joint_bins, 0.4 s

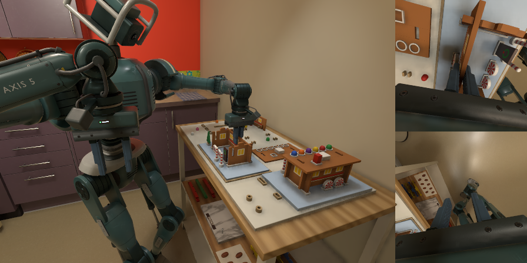R joints 102 77 -79 131 108 -106 -74, 310 -301 223, 0 0 -100, -76 -65 0, 40. L joints 75 52 -76 110 -98 95 12, 431 219 88, 0 0 -100, -70 -71 0, 9. Torso joints 425. Base. Camera 620 -542 446, -41 83 -38, 90 44 0

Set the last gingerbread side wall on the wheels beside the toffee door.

128 128 128 128 128 128 128 93 131 128 130 128 131 131 129 50 128 128 128 128
